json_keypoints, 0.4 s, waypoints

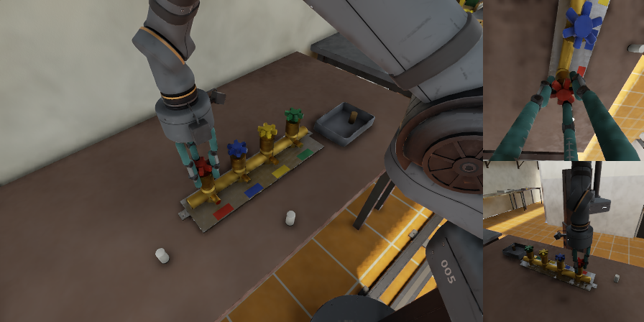R 513 -273 99, -5 5 -100, -99 -15 4, 39. Base. Camera 364 92 552, 10 -67 -74, -99 -9 -6
{"arm": {"points": [518.6, -279.0, 218.9, 541.9, -269.0, 98.0, 483.5, -277.8, 100.4]}, "base": [0.0, 0.0, 0.000]}

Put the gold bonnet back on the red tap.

{"arm": {"points": [511.8, -272.8, 216.9, 521.2, -270.9, 96.9, 501.4, -273.8, 97.0]}, "base": [-0.3, -0.3, 0.000]}
